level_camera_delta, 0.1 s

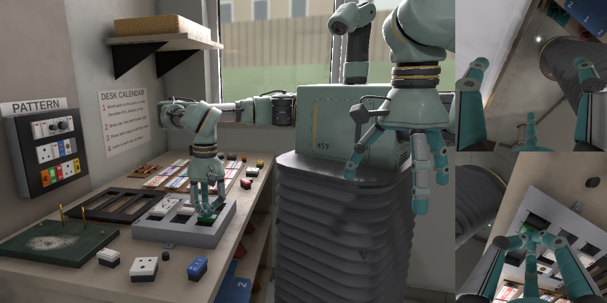R -62 335 699, -1 100 -1, -96 0 29, 0, tips 0 -5 145, 4 3 146, -5 3 146. L 270 170 439, 0 100 0, -71 0 70, 142, tips 0 82 147, 71 -41 147, -71 -41 147. Base. Camera 398, -1 24 97, 100 3 0

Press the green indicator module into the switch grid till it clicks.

R499500500501500499562t500536468i458475448m542476448 L498500499500500500500 B500500500
